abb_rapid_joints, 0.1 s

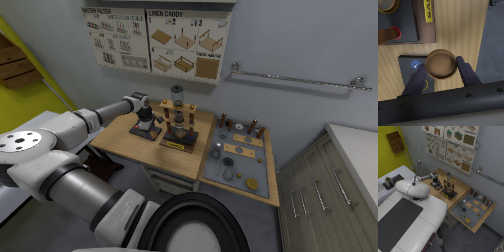R joints -77 105 106 100 77 72 74, 690 248 123, 0 -1 -100, -100 5 0, 57. Torso joints 683. Base. Head 4 47. Camera 249 6 674, 68 5 -73, 7 -100 0
MoveAbsJ [-76.7,105.3,105.8,100.3,76.6,72.2,73.8], vmax, fine, tool0;
g_MoveTo 57.2;
Set_torso [682.8];
Set_base [0.0,0.0,0.0];
Set_head [4.0,47.0];

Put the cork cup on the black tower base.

MoveAbsJ [-71.5,101.6,108.0,85.1,75.9,73.5,74.9], vmax, fine, tool0;
g_MoveTo 52.3;
Set_base [-0.2,0.2,0.0];
Set_head [4.0,46.9];
